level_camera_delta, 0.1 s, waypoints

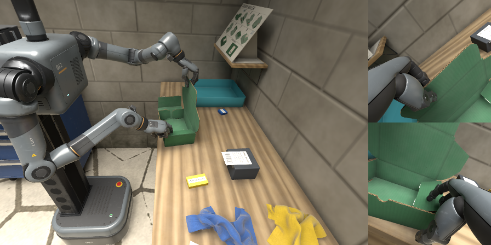R -76 591 696, 19 93 32, 97 -22 6, 43, tips 17 7 124, 28 90 125, 6 43 74, -13 40 66. L 48 392 858, 0 100 -1, -100 0 -6, 0, tips 18 -38 123, 24 -52 126, 6 -52 124, -13 -48 120. Base. Camera 662, 3 59 80, 100 -5 0

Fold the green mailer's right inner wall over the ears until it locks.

R498508499498499504499t500501500i500499500m500500500r500500500 L502505500500501501500t503468484i498526487m500503498r500502499 B500500500
